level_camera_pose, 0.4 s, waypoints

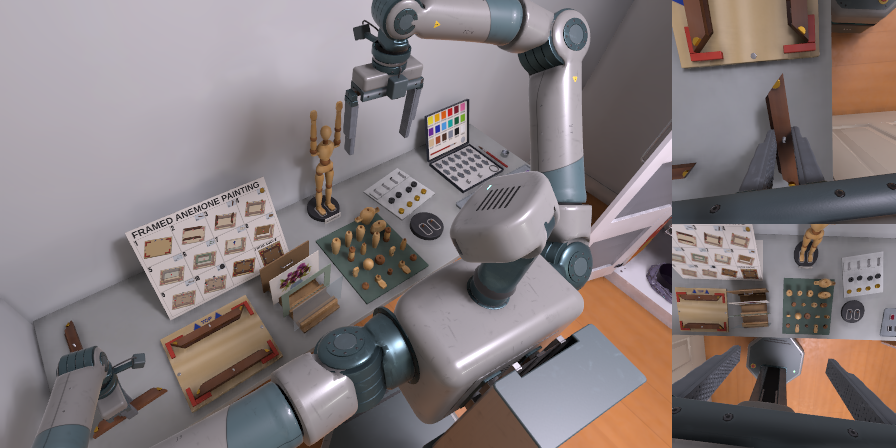R 115 532 696, 0 100 0, 88 0 47, 128. L -455 1056 291, 0 100 0, 62 1 -78, 23. Base. Camera 1132, 4 76 65, 100 -5 0
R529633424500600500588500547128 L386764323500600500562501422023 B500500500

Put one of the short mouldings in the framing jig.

L409759342500600500592500460000
